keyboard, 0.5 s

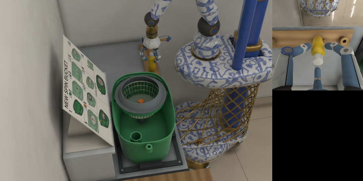R 32 1288 1480, -1 100 0, -38 -1 -93, 44, tips 0 -29 147, 26 15 147, -26 15 147. Base. Camera 1386, -3 72 69, 100 4 0

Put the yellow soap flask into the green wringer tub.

> f1 x34 thumb 0 17 -7 index -21 -13 -11 middle 21 -13 -11
